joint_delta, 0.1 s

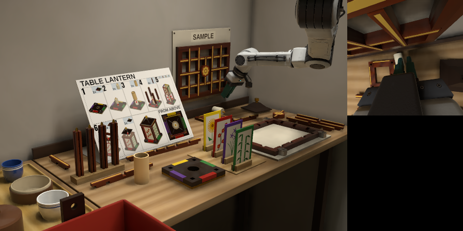R joints 89 63 -92 84 61 -54 15, 805 -464 95, 52 -7 -85, -28 -96 -9, 11. Torso joints 521. Base. Camera 100 1227 511, 49 -83 -28, -86 -51 0

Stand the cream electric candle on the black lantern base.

R515475516518565524437540
